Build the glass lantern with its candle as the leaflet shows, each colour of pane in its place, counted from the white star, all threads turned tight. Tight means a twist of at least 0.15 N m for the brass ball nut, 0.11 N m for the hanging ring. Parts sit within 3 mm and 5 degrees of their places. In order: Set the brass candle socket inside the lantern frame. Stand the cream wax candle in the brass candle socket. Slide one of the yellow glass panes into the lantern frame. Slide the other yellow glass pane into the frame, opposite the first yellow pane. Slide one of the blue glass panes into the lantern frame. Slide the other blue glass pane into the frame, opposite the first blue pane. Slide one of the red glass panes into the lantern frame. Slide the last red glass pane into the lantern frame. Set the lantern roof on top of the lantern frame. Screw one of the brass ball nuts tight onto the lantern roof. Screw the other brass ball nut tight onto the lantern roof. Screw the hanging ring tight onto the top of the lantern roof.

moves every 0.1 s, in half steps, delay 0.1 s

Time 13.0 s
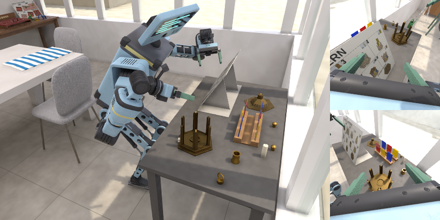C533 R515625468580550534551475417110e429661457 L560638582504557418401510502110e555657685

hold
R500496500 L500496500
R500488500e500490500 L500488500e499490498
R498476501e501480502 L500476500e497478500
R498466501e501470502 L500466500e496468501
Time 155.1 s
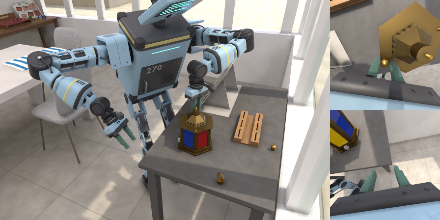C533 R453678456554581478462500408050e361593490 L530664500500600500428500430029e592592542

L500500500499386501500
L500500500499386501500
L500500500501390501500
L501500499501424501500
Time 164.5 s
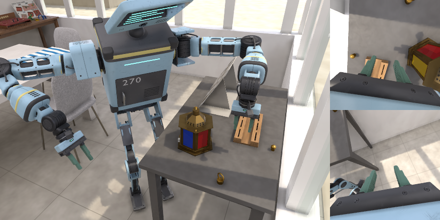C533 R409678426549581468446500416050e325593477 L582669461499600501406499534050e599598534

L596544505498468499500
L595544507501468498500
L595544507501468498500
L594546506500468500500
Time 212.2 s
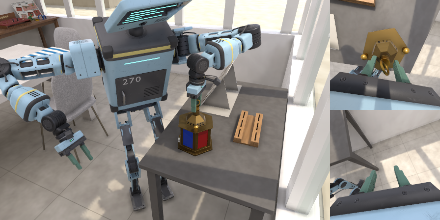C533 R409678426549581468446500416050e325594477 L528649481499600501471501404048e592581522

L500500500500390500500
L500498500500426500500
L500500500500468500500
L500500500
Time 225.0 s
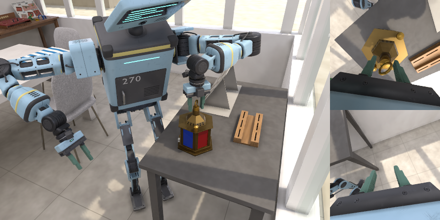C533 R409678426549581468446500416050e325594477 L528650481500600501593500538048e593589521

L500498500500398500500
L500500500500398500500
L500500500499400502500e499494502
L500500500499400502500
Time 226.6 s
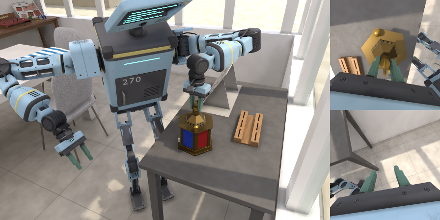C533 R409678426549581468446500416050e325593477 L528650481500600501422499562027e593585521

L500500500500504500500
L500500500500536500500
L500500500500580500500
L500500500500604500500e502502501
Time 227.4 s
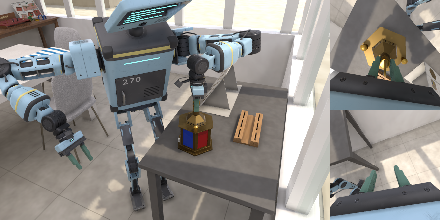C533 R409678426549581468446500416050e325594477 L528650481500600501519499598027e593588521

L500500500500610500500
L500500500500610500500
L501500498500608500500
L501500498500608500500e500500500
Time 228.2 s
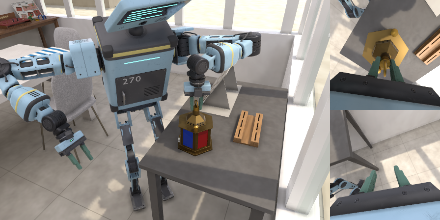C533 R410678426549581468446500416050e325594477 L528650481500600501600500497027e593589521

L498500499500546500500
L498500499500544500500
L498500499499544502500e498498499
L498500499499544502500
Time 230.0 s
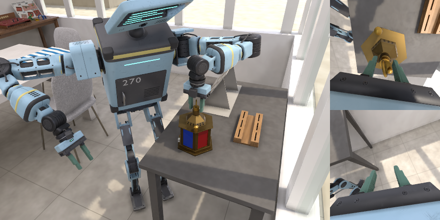C533 R409678426549581468446500416050e325593477 L528650480499600501582501443043e594590521

L496428499e495458504
L487414500500500500527e490450497
L457432497e476456469
L422466497e459466439
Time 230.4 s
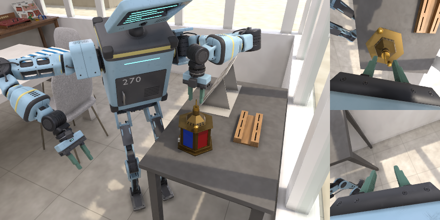C533 R409678426549581468446500416050e325594477 L526634480500600500582500443055e591581519

L404484495e444468422
L398490496e435470421
L400490497e428470426
L405490496
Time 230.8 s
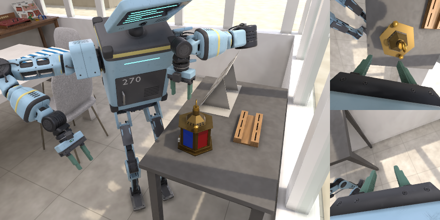C533 R409678426549581468446500416050e325594477 L506631479500600501582500443070e577574503

L424494498
L447494497
L471496498
hold
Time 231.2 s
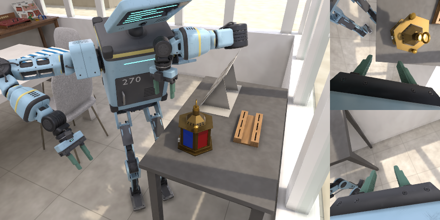C533 R409678426549581468446500416050e325594477 L492629479500600501582500443070e568572495

hold
hold
hold
hold
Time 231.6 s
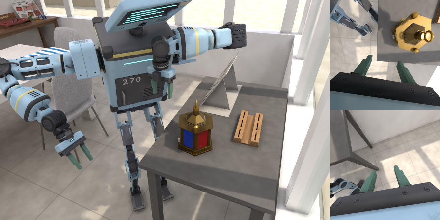C533 R409678426549581468446500416050e325594477 L491629479500600501582501443070e567572494

hold
hold
hold
hold
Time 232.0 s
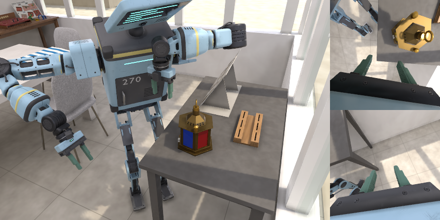C533 R409678426549581468446500416050e325594477 L491629479500600501582501443070e567572494

hold
hold
hold
hold
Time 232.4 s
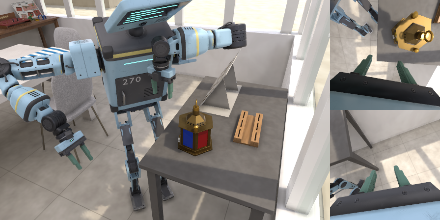C533 R409678426549581468446500416050e325594477 L491629479500600501582501443070e567572494

done
